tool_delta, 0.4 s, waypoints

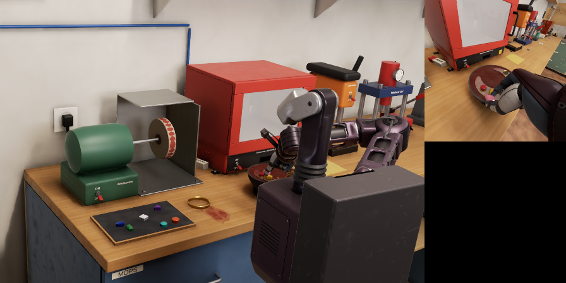R 224 613 1534, -43 86 26, 52 0 86, 5, tips 14 26 105, 13 50 106, 6 37 55, -8 36 48, -18 34 44. Base. Camera 733, 3 33 94, 100 -8 0

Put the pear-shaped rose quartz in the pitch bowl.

R466564489486500523495t500507498i501492498m500500500r500500500l500500500 B500500500
